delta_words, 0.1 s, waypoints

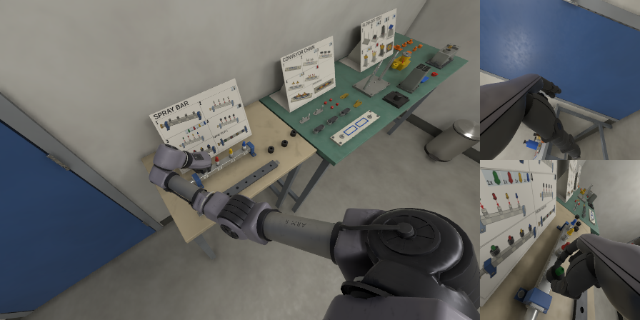R -161 716 437, -1 100 1, 83 1 56, 13, tips 13 27 124, 22 66 125, 5 45 62, -12 43 56, -28 40 51. L -500 726 -164, -67 72 -18, 66 45 -61, 96, tips 15 12 123, 26 -105 124, 5 -106 125, -16 -106 122, -40 -102 103. Base. Head -53 56. Camera 1655, 0 83 56, 100 0 0

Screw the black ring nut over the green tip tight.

R up 1 cw 6 tipright 1 close 13t505515496i499486496m500499501r500500500l500499501 L right 0 tipaway 0 B500500500
